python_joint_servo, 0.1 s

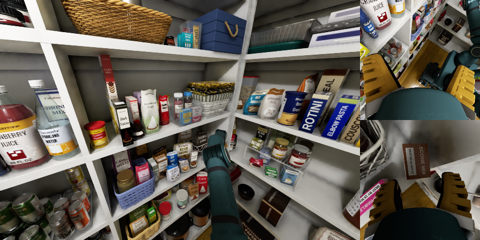R joints 27 57 -52 46 32 40 147, 570 -765 97, 28 -46 -84, -50 -82 28, 64. L joints -10 -12 -18 85 25 90 110, 393 276 534, 31 -70 -64, -90 -44 5, 87. Torso joints 174. Camera 87 -52 659, 76 -52 -38, -57 -82 0
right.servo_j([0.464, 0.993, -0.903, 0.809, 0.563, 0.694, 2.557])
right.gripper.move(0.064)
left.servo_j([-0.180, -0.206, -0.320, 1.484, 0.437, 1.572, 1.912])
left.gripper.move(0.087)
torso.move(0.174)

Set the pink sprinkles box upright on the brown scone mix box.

right.servo_j([0.432, 0.902, -0.855, 0.940, 0.547, 0.667, 2.396])
right.gripper.move(0.063)
left.servo_j([-0.180, -0.204, -0.319, 1.484, 0.437, 1.571, 1.913])
